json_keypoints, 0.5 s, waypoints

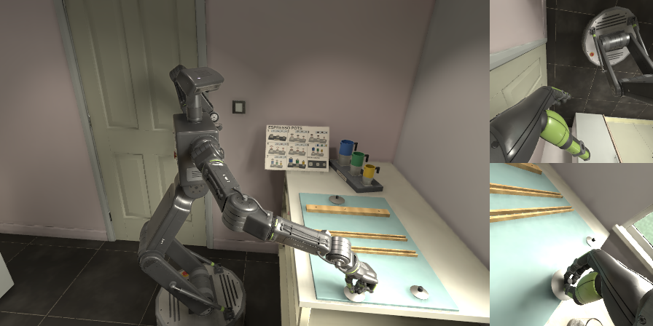R 440 -651 41, 1 1 -100, 100 1 1, 5, tips 15 36 124, 24 57 125, 5 54 124, -10 40 62, -21 40 55. L 23 379 162, -88 -37 -30, -21 -25 94, 96, tips 15 12 123, 21 -106 124, 4 -106 125, -13 -107 122, -28 -104 102. Base. Camera -86 -1191 785, 24 87 -42, 97 -26 2
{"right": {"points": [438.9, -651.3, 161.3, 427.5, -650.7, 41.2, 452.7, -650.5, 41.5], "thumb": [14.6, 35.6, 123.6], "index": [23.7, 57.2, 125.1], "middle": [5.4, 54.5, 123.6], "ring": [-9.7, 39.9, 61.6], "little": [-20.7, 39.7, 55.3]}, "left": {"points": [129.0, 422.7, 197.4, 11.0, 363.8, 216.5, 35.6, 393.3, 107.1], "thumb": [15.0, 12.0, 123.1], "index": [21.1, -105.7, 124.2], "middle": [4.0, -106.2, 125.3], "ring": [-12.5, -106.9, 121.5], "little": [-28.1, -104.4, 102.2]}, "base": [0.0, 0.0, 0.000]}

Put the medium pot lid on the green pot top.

{"right": {"points": [444.2, -646.2, 179.1, 434.8, -645.7, 59.1, 454.8, -645.8, 59.2], "thumb": [15.9, 47.2, 119.8], "index": [22.0, 49.4, 122.3], "middle": [5.4, 52.3, 122.7], "ring": [-9.6, 40.3, 57.4], "little": [-20.7, 39.9, 52.8]}, "left": {"points": [129.5, 422.3, 197.5, 11.5, 363.4, 216.7, 36.0, 392.7, 107.2]}, "base": [0.2, 0.1, 0.000]}
